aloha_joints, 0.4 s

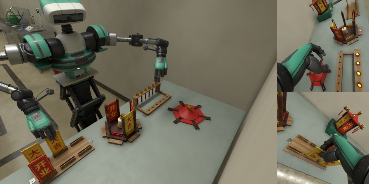R joints 52 100 -71 129 49 -38 53, 407 -360 144, 8 1 -100, 100 0 8, 0, tips 15 39 123, 23 52 124, 6 52 125, -10 40 61, -21 39 55. L joints 75 62 -64 87 101 -69 -34, 536 272 242, 0 0 -100, -58 81 0, 34, tips 15 -22 124, 24 -71 125, 6 -71 126, -10 -40 66, -21 -39 59. Torso joints 348. Base. Camera 1018 -415 689, -57 61 -55, 73 68 -1
[1.307, 1.078, -1.125, 1.524, 1.769, -1.196, -0.586, 0.35, 0.015, -0.022, 0.124, 0.024, -0.071, 0.125, 0.006, -0.071, 0.126, -0.010, -0.040, 0.066, -0.021, -0.039, 0.059, 0.916, 1.743, -1.235, 2.252, 0.848, -0.668, 0.922, 0.00, 0.015, 0.039, 0.123, 0.023, 0.052, 0.124, 0.006, 0.052, 0.125, -0.010, 0.040, 0.061, -0.021, 0.039, 0.055, 0.348, 0.000, 0.000, 0.000]

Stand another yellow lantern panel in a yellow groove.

[1.307, 1.077, -1.125, 1.522, 1.769, -1.196, -0.587, 0.35, 0.015, -0.022, 0.124, 0.024, -0.071, 0.126, 0.006, -0.071, 0.126, -0.010, -0.040, 0.065, -0.022, -0.040, 0.059, 0.963, 1.767, -1.101, 2.289, 1.120, -0.754, 0.684, 0.00, 0.022, 0.081, 0.096, 0.018, 0.031, 0.112, 0.004, 0.030, 0.110, -0.010, 0.040, 0.059, -0.020, 0.040, 0.053, 0.348, 0.000, 0.000, 0.000]
